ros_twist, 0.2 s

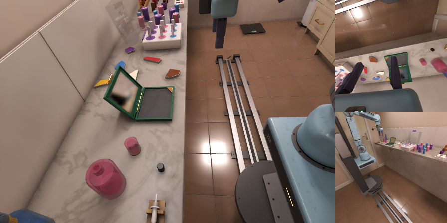R 374 -63 1077, 0 0 -100, 1 100 0, 66. Base. Camera 430 298 1261, 14 -66 -74, -99 -8 -12

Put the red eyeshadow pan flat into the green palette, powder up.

twist: {linear: {x: 0.118, y: -0.126, z: -0.004}, angular: {x: -0.02, y: 0.08, z: -0.19}}
gripper: {position: 0.032}
cmd_vel: {linear: {x: 0.000, y: 0.000}, angular: {z: 0.00}}
